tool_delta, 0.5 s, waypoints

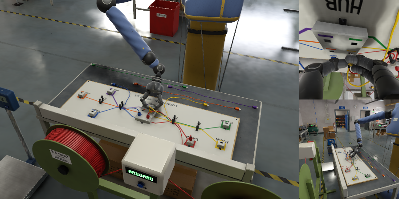R 0 1112 1222, -21 66 -72, 96 -1 -29, 0, tips 0 -13 161, 15 -1 157, -15 16 162. Base. Camera 1184, 0 64 76, 100 0 0

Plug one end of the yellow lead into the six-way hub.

R499499501500498501500t500510494i500498499m500481488 B500500500
